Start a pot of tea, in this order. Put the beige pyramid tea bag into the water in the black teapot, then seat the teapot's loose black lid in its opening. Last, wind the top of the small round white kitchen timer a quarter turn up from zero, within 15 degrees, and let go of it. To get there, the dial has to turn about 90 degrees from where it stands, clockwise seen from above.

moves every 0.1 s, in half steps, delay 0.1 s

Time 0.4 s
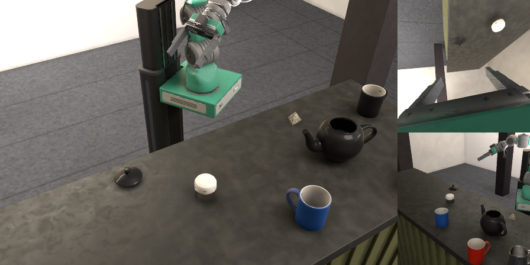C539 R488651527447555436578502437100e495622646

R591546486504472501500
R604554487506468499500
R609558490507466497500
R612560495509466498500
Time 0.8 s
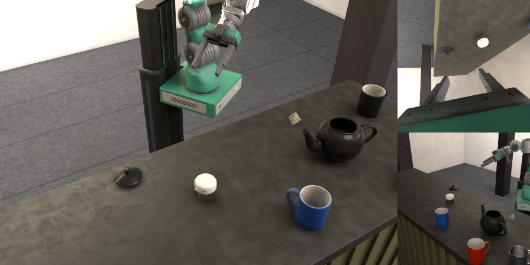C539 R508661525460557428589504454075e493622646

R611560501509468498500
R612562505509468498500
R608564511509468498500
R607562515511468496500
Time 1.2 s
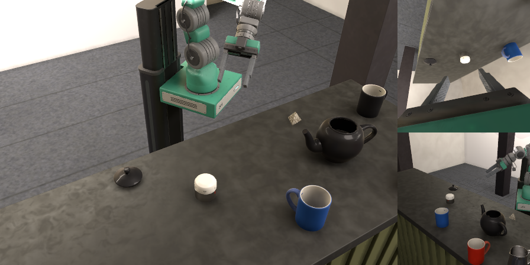C539 R530673527476561425597506474075e493622644

R606562520511468496500
R607564525511470496500
R606566531513470497500
R603566534513470497500
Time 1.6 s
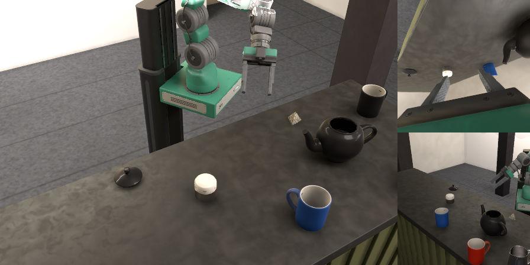C539 R551686532492567426600506495075e495622642

R602568540515470497500
R597568543515470497500
R596566547515470495500
R593566552515470495500
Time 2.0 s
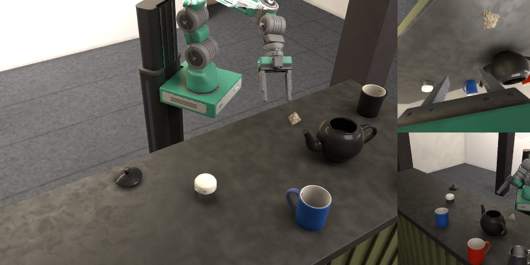C539 R571699541507574433599504515075e498622639

R584564552515472497500
R575556550515478499500
R555542539513484499500
R541530528509488498500
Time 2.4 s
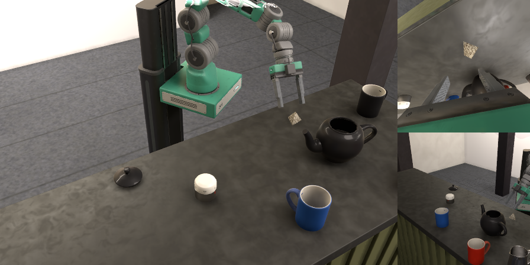C539 R585711551517580442595502531075e503623637

R523516516505492497500
R511508507
hold
hold
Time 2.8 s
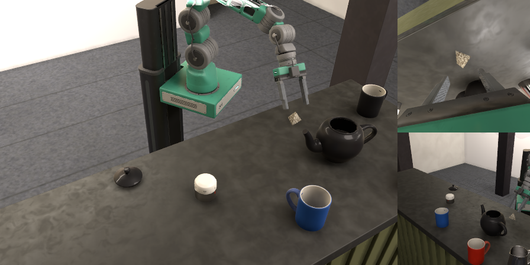C539 R588713553520581445594500534075e504623636

R498500500500498500491
R500510500
R500522500
R502538500
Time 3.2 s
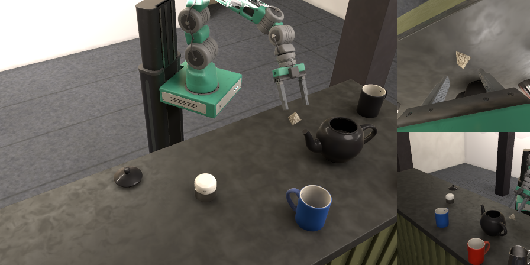C539 R588715553520581445594500535071e504623636

R502546500
R502548500
R502542500500500500485
R500530500
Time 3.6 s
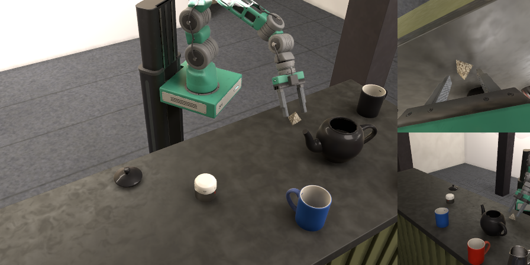C539 R589724553520581445594500534057e508624634

R500518502
R500508500
hold
hold
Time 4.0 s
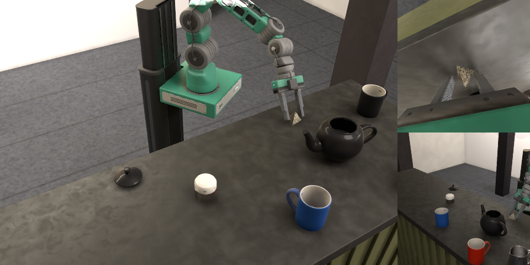C539 R589726553520581445594500535051e509624634

R500500500500500500460
R500500500500500500460
R500500500500500500460
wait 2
R500500500500500500464
hold
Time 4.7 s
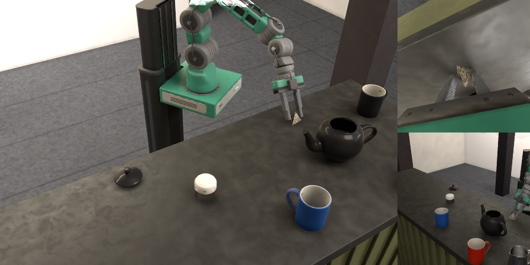C539 R589726553520581445594500535031e509624634

hold
hold
hold
R500500500500500500497
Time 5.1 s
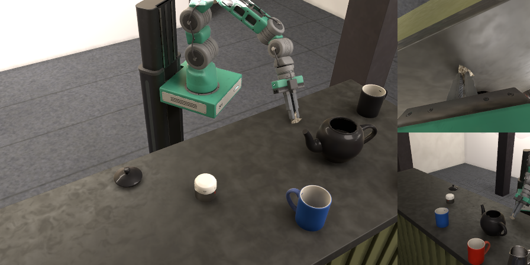C539 R589727553520581445594500535008e509624634

hold
R500500500500500500507
hold
hold
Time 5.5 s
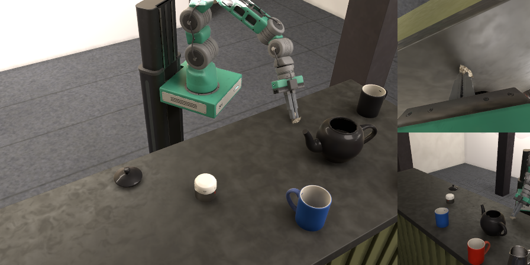C539 R589727553520581445594500535002e509624634

hold
R500496500500500500497
R504484493502498500500
R507466485502496500500
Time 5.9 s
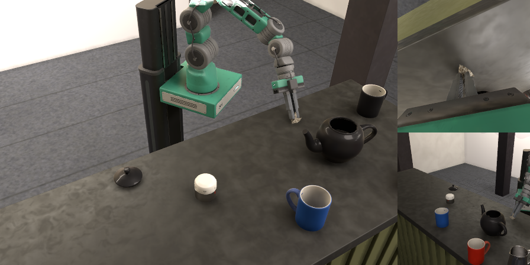C539 R589726553520581445594500535008e509624634

R514444475502492500509
R518426467503490503500
R524414456505488503500
R529408447505488503500
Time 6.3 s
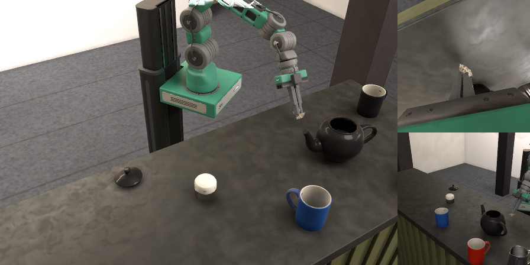C539 R592714548522582448592500540002e508623633

R532414440505486503500
R536420432503484503500
R540432423506482501500
R546442416506482501500
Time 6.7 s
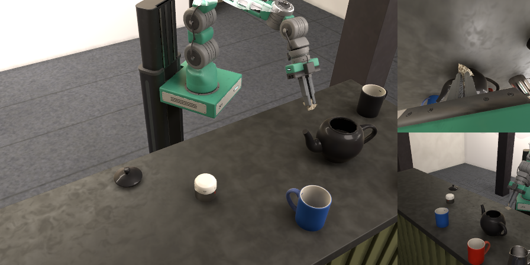C539 R599697536526585453587501549008e515624626

R548460408505482503500
R550474407503484503500
R545486412504488501500
R540496423502490500500
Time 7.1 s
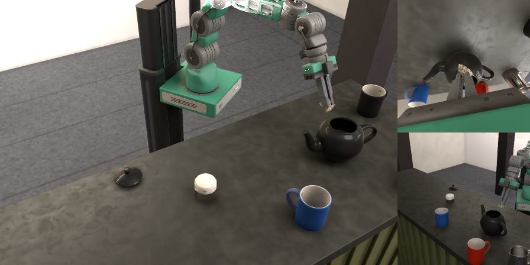C539 R609689518528587460581501559008e527631610

R530502443
R521506462500496500500
R510502482
hold
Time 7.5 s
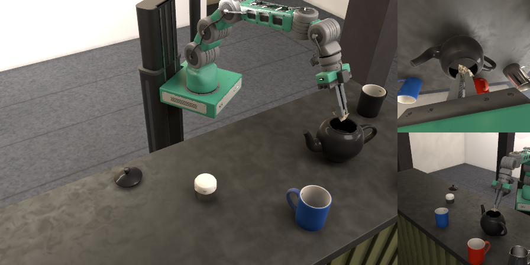C539 R614690507529588463578500562008e533638602

R500498500499500498500
hold
hold
hold
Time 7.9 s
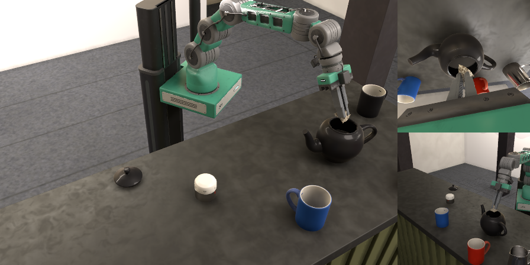C539 R615690507530588463578500563008e533638602

hold
hold
R500512500
R500526500
R503540495
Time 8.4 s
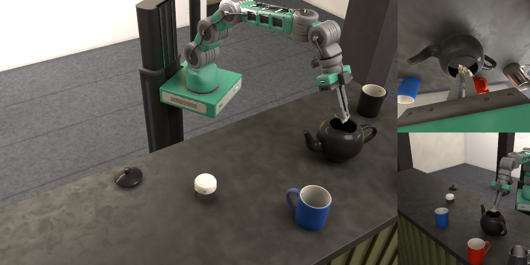C539 R615692507530588463578500563008e533638602

R509546490
R514550485
R515552481
R515546481
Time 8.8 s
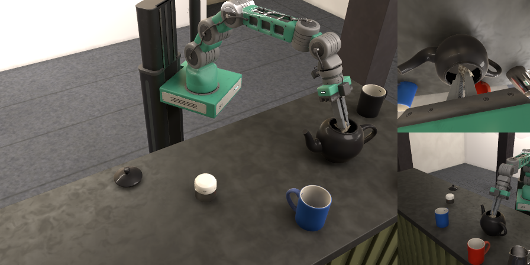C539 R617702504530588463578500563008e535641600

R512538482
R509526488
R506518491500500500528
R503510497
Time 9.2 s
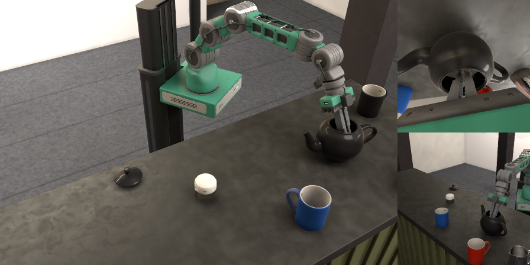C539 R619708502530588463578500563008e537644597

hold
hold
hold
hold
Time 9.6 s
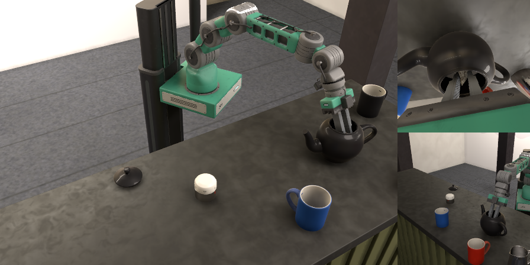C539 R619709502530588463578500563030e537644597

hold
R500500500
hold
hold
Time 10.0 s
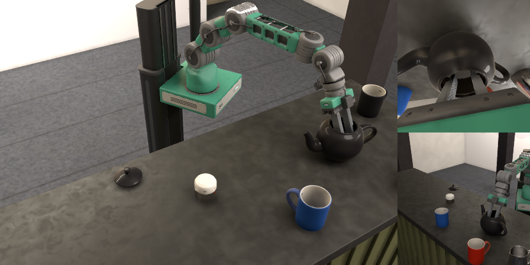C539 R619709502530588463578500563036e537644597

hold
hold
hold
R494484507
